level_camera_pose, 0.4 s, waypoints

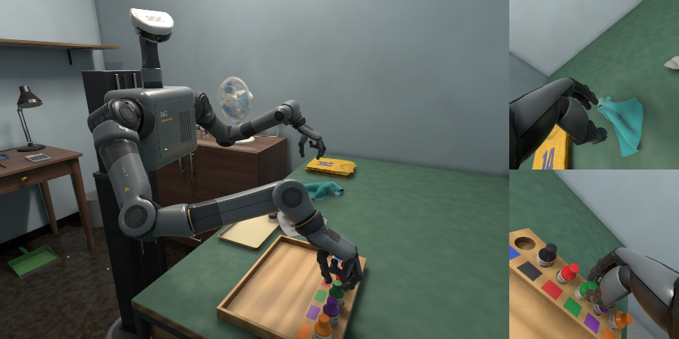R 184 451 549, 3 100 -7, 93 -5 -37, 18, tips 16 29 124, 25 62 124, 6 65 125, -14 43 56. L 246 367 1255, 0 100 0, -94 0 34, 50, tips 17 -13 123, 27 -80 125, 6 -80 124, -13 -40 66. Base. Camera 536, 0 33 95, 100 0 0
R546613387503600493593495463018t500500500i500500500m500500500r500500500 L561592564500600500406500534050t500500500i500500500m500500500r500500500 B500500500

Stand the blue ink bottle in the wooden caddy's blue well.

R544606397503600493594495468050t501484500i501518500m500516499r500497509 L562592564500600500406500534051
